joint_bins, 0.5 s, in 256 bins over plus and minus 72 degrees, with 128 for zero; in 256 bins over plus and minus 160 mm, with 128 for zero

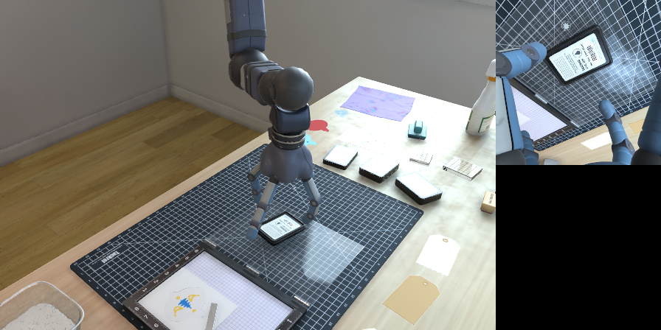R joints 35 13 99 -1 -112 -41, 303 -216 86, 0 -1 -100, 99 11 0, 90, tips 0 -56 147, 115 0 129, 0 50 147, -115 0 129. Torso joints 684. Base. Camera 674 -780 634, -53 64 -56, 77 64 1

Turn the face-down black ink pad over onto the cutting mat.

122 122 133 129 129 161 128 128 133 127 127 128 129 128 121 127 129 128 129 128 128 128 128
